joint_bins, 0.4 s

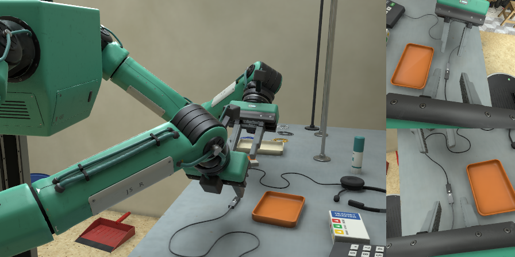R joints 30 51 -31 115 85 -69 145, 542 -198 51, 20 68 -71, 96 -27 1, 36. L joints 50 9 -44 91 -100 86 -43, 564 -104 102, -18 -72 -67, -97 24 1, 36. Torso joints 495. Camera 587 -935 351, -15 96 -23, 99 16 1

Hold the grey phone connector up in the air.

131 124 125 125 127 125 128 84 130 126 126 124 127 129 126 83 128
